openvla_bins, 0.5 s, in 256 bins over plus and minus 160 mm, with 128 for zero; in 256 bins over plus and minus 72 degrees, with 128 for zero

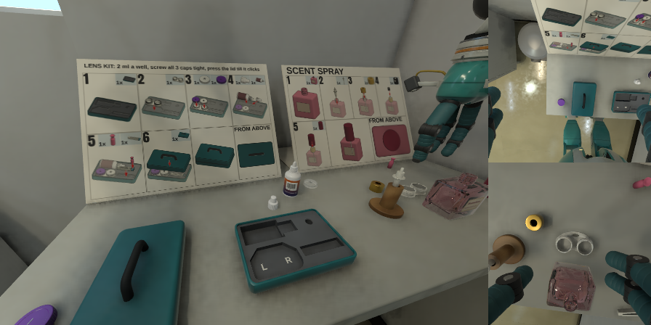R 363 -24 315, 0 90 43, 90 -18 40, 70, tips 0 -44 146, 12 42 147, -12 42 147. L -225 -262 153, 0 90 44, 97 -11 22, 126, tips 0 75 145, 12 -74 147, -12 -74 147. Base. Head -14 26. Camera 218, 0 -90 -44

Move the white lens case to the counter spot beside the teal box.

134 149 141 128 140 133 141 128 128 128 128 128 128 128 128 128 128 128 128 128 128 128 255 128 128 128 128 128 128 128 128 128 128 128 128 128 128
